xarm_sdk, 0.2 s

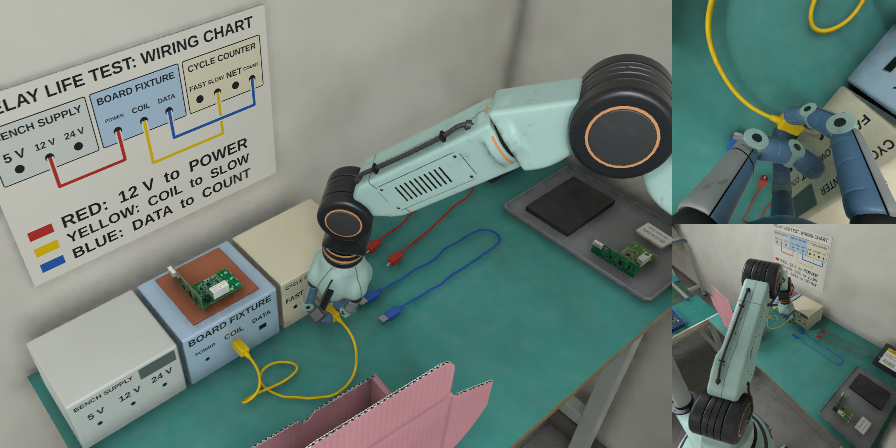R 530 308 850, 12 -1 -99, 99 -1 12, 20, tips 0 28 102, 12 2 143, -13 3 143. Base. Camera -18 764 1681, 57 -48 -67, -64 -77 0
arm.set_servo_cartesian([530.4, 308.0, 850.0, 172.9, 0.4, 89.3])
arm.set_gripper_position(118)
arm.move_thumb(0.0, 28.3, 101.5)
arm.move_index(12.2, 1.9, 143.1)
arm.move_middle(-12.5, 2.7, 142.8)
base.move(0.0, 0.0, 0.0)

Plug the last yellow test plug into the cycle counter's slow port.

arm.set_servo_cartesian([536.1, 304.1, 845.6, 172.9, 0.4, 89.2])
arm.set_gripper_position(94)
arm.move_thumb(0.0, 28.2, 101.6)
arm.move_index(-10.2, 1.8, 131.2)
arm.move_middle(9.4, 0.9, 130.9)
